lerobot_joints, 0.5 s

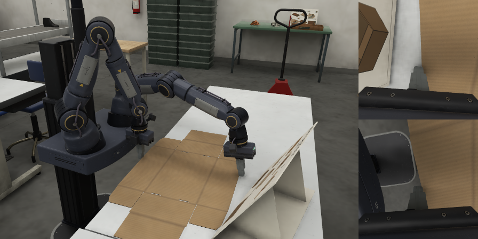R joints -50 37 -21 134 -8 22 134, 277 -59 9, -1 3 -100, 100 -7 -1, 0. L joints -28 84 -43 30 23 67 100, 696 -9 14, 18 -2 -98, -98 6 -18, 0. Torso joints 443. Base. Camera 879 -1022 684, -37 83 -41, 91 41 1
{"right_j1.pos": -50.0, "right_j2.pos": 37.0, "right_j3.pos": -20.7, "right_j4.pos": 133.7, "right_j5.pos": -8.0, "right_j6.pos": 21.6, "right_j7.pos": 133.6, "right_grip.pos": 0, "left_j1.pos": -28.3, "left_j2.pos": 84.1, "left_j3.pos": -42.6, "left_j4.pos": 29.7, "left_j5.pos": 22.7, "left_j6.pos": 67.3, "left_j7.pos": 99.7, "left_grip.pos": 0, "t1.pos": 442.6, "forward.pos": 0.0, "left.pos": 0.0, "turn_left.pos": 0.0}

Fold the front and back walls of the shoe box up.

{"right_j1.pos": -12.7, "right_j2.pos": 27.6, "right_j3.pos": 3.3, "right_j4.pos": 140.4, "right_j5.pos": -1.7, "right_j6.pos": 10.3, "right_j7.pos": 110.8, "right_grip.pos": 0, "left_j1.pos": -20.9, "left_j2.pos": 76.2, "left_j3.pos": -30.1, "left_j4.pos": 38.8, "left_j5.pos": 32.4, "left_j6.pos": 62.0, "left_j7.pos": 83.9, "left_grip.pos": 0, "t1.pos": 442.8, "forward.pos": 0.0, "left.pos": 0.1, "turn_left.pos": 0.0}
